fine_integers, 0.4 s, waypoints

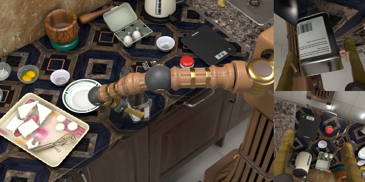R 363 42 428, 0 0 -100, 0 100 0, 100. L 400 488 79, -14 -70 -70, 98 -20 0, 100. Camera -494 1120 1570, 50 -36 -79, -61 -79 -2
36252,4200,42797,-12,-31407,64,10000,40011,48839,7874,19504,15949,-8098,10000

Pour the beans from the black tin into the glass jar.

36250,4197,42801,-11,-31416,45,10000,41001,53781,14819,19501,15948,-8126,10000
